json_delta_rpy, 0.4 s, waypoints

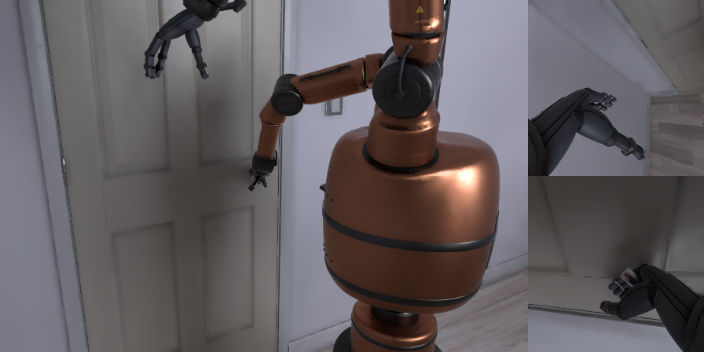R 507 -496 920, -21 -59 -78, 79 -57 21, 22, tips 12 22 105, 18 56 106, 4 56 106, -10 58 103. L 441 296 1390, 0 0 -100, -100 0 0, 81, tips 13 10 103, 18 -89 104, 3 -89 105, -11 -90 102. Camera 61 1062 1452, 26 -92 -30, -96 -27 1

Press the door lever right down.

{"right": {"position": {"x": -10.4, "y": 5.7, "z": -3.8}, "rotation": {"roll": -0.2, "pitch": -0.1, "yaw": -0.8}, "thumb": {"thumb_x": 0.1, "thumb_y": -0.3, "thumb_z": 0.1}, "index": {"index_x": 0.0, "index_y": -0.1, "index_z": 0.0}, "ring": {"ring_x": 0.0, "ring_y": -0.1, "ring_z": 0.0}}, "left": {"position": {"x": 0.0, "y": -1.1, "z": 0.2}, "rotation": {"roll": 0.1, "pitch": 0.0, "yaw": 0.0}}}
